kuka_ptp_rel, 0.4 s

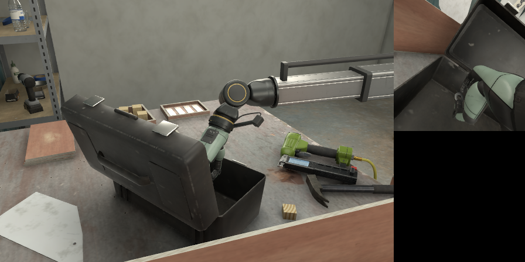R joints -76 87 219 213 32 -58 -53, 170 914 112, -4 8 -100, -49 87 9, 10, tips 16 29 108, 18 62 109, 6 45 64, -10 42 57. Torso joints 554. Camera -423 1183 578, 83 -34 -44, -38 -93 0

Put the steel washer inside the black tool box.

PTP_REL {A1 -0.55, A2 -3.97, A3 7.2, A4 7.4, A5 -1.53, A6 2.08, A7 -0.43}
GRIP(0.0)
